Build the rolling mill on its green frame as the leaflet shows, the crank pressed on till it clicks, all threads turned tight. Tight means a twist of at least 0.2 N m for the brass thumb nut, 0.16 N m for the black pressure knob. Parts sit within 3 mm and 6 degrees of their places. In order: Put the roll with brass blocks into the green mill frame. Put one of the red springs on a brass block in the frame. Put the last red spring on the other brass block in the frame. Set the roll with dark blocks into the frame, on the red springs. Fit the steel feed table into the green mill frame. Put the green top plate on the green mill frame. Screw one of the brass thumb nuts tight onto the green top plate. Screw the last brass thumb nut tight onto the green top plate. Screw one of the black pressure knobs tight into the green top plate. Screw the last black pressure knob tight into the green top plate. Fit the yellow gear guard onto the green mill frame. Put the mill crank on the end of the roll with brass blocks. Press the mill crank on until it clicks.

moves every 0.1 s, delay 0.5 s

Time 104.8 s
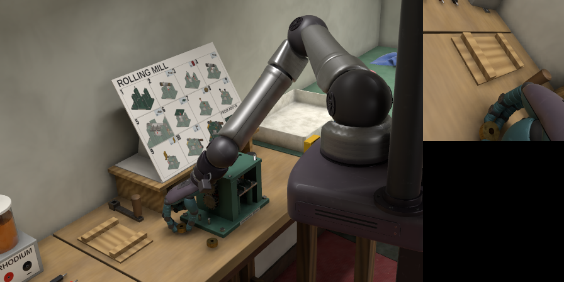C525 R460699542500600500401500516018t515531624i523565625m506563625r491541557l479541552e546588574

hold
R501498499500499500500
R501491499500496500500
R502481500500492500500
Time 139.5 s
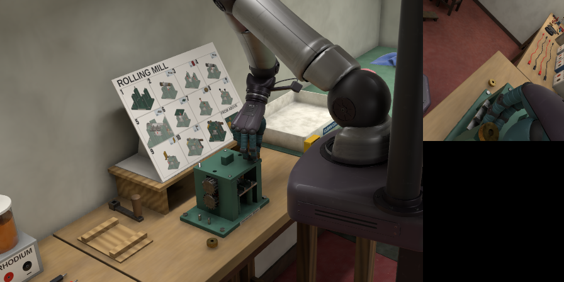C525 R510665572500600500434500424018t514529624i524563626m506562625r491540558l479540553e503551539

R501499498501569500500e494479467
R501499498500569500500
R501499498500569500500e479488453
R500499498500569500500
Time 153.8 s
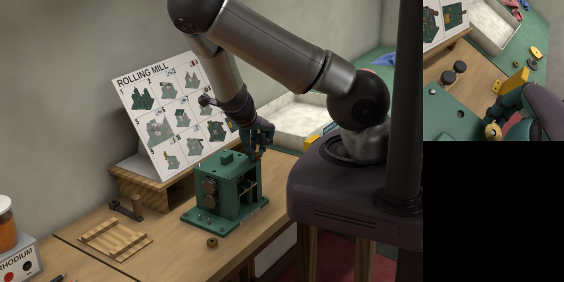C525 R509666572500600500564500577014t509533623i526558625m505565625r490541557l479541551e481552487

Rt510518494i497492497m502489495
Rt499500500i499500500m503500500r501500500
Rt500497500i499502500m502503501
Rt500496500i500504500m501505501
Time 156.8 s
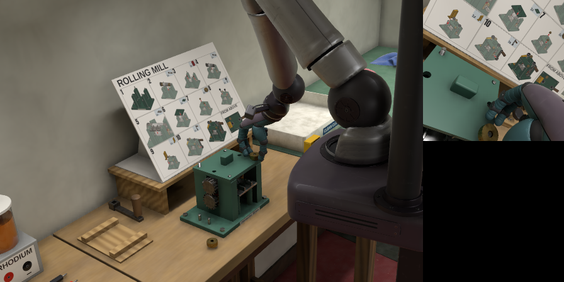C525 R510665572501600501423500564034t515522624i524571625m506571625r490540566l478539559e510535526

hold
hold
Rt500504500i500495500m500495500
hold
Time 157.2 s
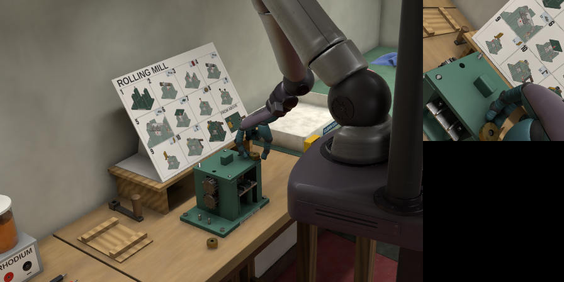C525 R510665571500600500406500535034t515522624i524571625m506571625r490540566l478539559e513537532

Rt500504500i500495500m500495500
Rt500504500i500495500m500495500
Rt500504500i500495500m500495500
Rt500504500i499500500m500498500
Rt500505499i499497499m500497499
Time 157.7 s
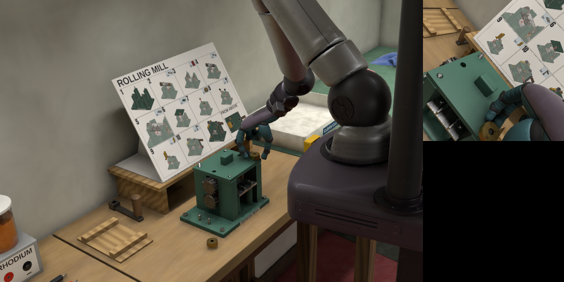C525 R510666572500600500406500534027t515525624i524568625m506568625r490540566l478539559e513537532

Rt502519494i499490497m500491496r500500498l501500498
Rt504531487i498482494m499484493r500500497
Rt504535484i497481493m499482491l501500497
R501499499500505500500i497480493m499481491r500500497
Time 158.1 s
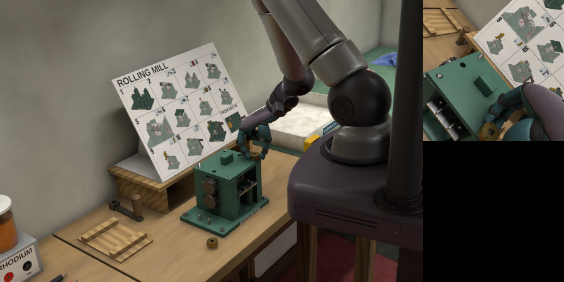C525 R510665572500600500406500534021t515529624i523565626m506565626r490540566l478539559e513537532

R500499499500515500500r500500497l501500498
R500499499500524500500r500500497l501500498
R500499499500529500500t504534484m500484492r500500497l500500498
R500499499500530500500e489496481
R501499499500531500500t508535484i495483493r500501497l500500498
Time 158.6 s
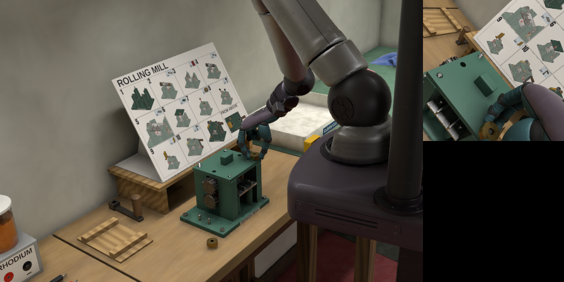C525 R510666572500600500407500536016t516531624i524563625m506563625r490540563l479539557e513537532

R501499500500531500500
R501499500500531500500t513534484m498482491l500501498
R502499500500531500500
R502499500500531499500t518534484m498481491r499501499
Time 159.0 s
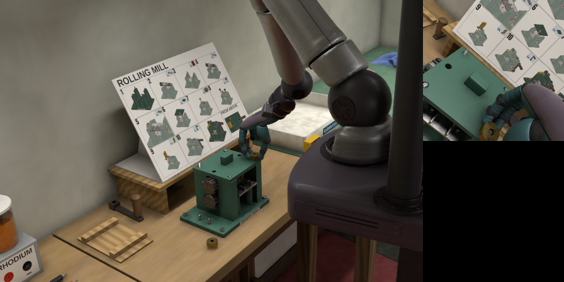C525 R510666571500600500422500563015t510531623i526561625m507562625r490540559l479539554e511535528

R501499499500526499500
Rt519533484i495481492m501486494r499501499l500501499
hold
R500499499500502500500
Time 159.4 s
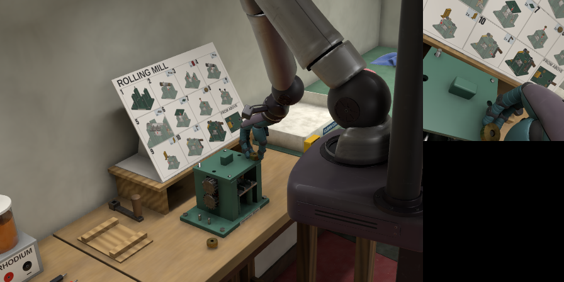C525 R510666571499600500450500586014t506533623i525560625m505562624r491541557l479540552e506534520

Rt521533484i495479491r500502499l500501500
R499499498
Rt522533484
Rt513518494i497489496m500493497r500499500
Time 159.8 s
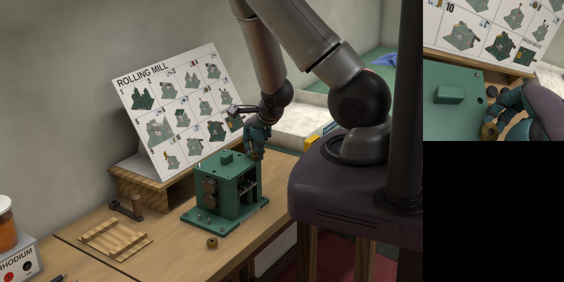C525 R510666572500600500470500596011t506534622i525562625m505559624r490542556l478541551e502535515

Rt499500500i500499500m500499500
Rt500498500i500502500m500502500
R499499498t500496500i500504500m500504500
Rt504489501i500509500m500510500r500499502l501499502
Rt508488501i498510499m500511500r500499504l500499502
Rt508492502i498505500m501511501l501498505
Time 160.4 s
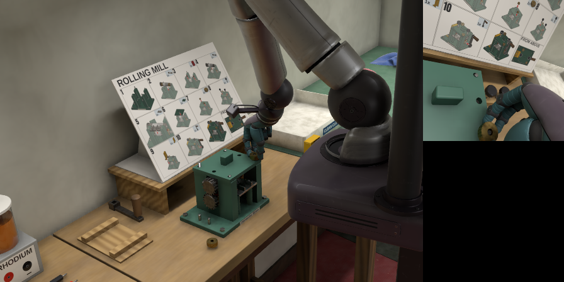C525 R510666572500600500471500596013t506533622i526562625m506560624r490542556l478542551e502535514

Rt506498501m500503501r500499506l500499503
Rm500499501l501498504
Ri500499500m500497500r500499504l501499503
Rr500500502l501499503
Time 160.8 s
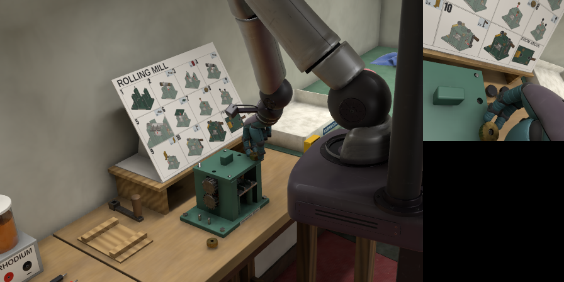C525 R510666571500600500471500596031t509524623i525571625m506569624r490541558l478541553e502535514

Rr500500502
hold
Rr500500501l500500501
R501500500500506500500
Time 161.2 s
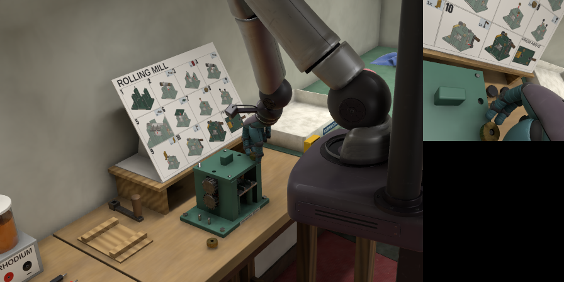C525 R510665571500600500471500596035t514522624i524572625m506572625r490540564l479539557e502535514

R501500500500518500500
R501500500501534500500
R501499500501548499500
R500499499500552500500
R498499498500548500500
R499499498500535501500
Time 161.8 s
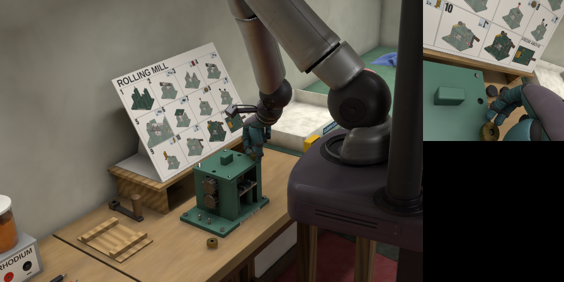C525 R510666571500600499475500597035t514522624i524572625m506572625r490540566l479539560e500535512

R500499499501520500500
hold
hold
hold
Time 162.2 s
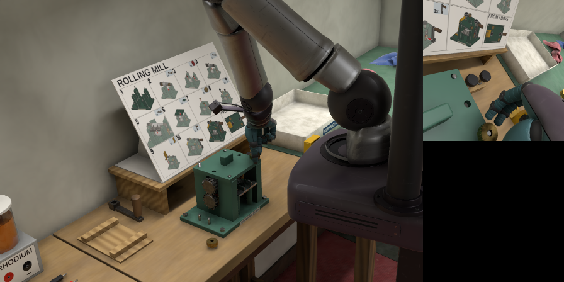C525 R510666572500600500528500596035t514522624i524572625m506572625r490540566l479539560e487544494

hold
hold
Rt501504500i500495500m500495500
hold
